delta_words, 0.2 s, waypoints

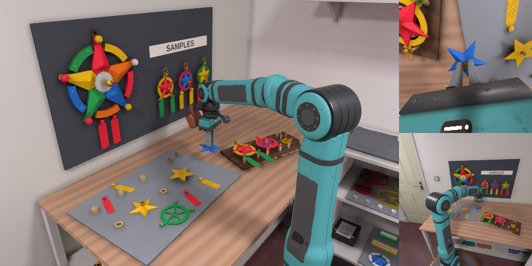R 40 604 1143, -1 100 0, -53 -1 -85, 13. Camera 708, 0 44 90, 100 1 0

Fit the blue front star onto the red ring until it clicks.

R right 56 up 6 away 22 cw 6 tipright 1 close 6
